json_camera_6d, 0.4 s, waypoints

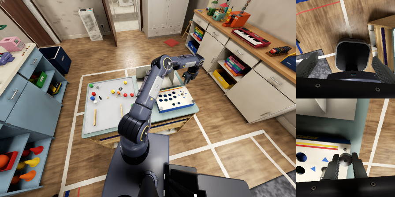R 330 -136 859, 0 55 84, 91 -36 23, 25. L -467 332 233, 0 55 83, 12 -83 55, 110. Base. Head -83 57. Camera 754, 0 -55 -83
{"right": {"position": [0.330, -0.136, 0.859], "rotation": [-0.425, -0.757, 0.496, 0.905, -0.357, 0.231], "gripper": 0.025}, "left": {"position": [-0.467, 0.332, 0.233], "rotation": [-0.993, -0.099, 0.067, 0.119, -0.828, 0.547], "gripper": 0.110}, "base": [0.000, 0.000, 0.000], "head": [-1.451, 0.986]}

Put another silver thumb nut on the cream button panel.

{"right": {"position": [0.328, -0.133, 0.863], "rotation": [-0.423, -0.757, 0.497, 0.906, -0.357, 0.227], "gripper": 0.000}, "left": {"position": [-0.467, 0.332, 0.234], "rotation": [-0.993, -0.099, 0.067, 0.119, -0.829, 0.547], "gripper": 0.110}, "base": [0.000, 0.000, 0.000], "head": [-1.449, 0.986]}
